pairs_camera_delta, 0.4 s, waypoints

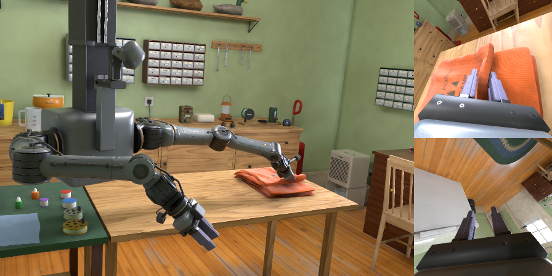R 12 288 1164, 66 72 23, 21 -47 86, 37. L 449 209 2190, 45 43 79, 30 75 -58, 28. Base. Camera 692, 7 -98 -20

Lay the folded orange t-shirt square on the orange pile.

R: position x=+0 y=+0 z=+0 | L: position x=-30 y=+4 z=-18 rotation rx=+2.9 ry=-2.8 rz=+4.0
